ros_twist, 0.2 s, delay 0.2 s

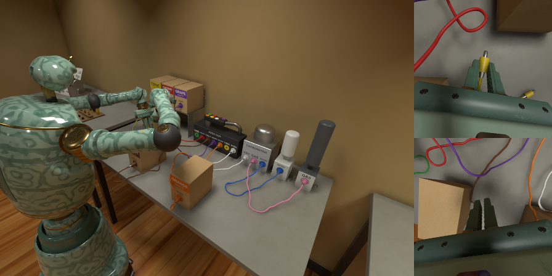R 489 -263 219, 27 10 -96, 41 -91 2, 6. L 560 -6 120, -9 -36 -93, -98 22 1, 16. Base. Camera -141 -947 732, 70 49 -51, 60 -80 4

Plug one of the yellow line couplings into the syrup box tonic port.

right_twist: {linear: {x: 0.000, y: 0.000, z: 0.000}, angular: {x: 0.00, y: 0.00, z: 0.00}}
right_gripper: {position: 0.008}
left_twist: {linear: {x: 0.084, y: 0.118, z: 0.082}, angular: {x: 0.18, y: 0.01, z: 1.26}}
left_gripper: {position: 0.000}
cmd_vel: {linear: {x: 0.000, y: 0.000}, angular: {z: 0.00}}
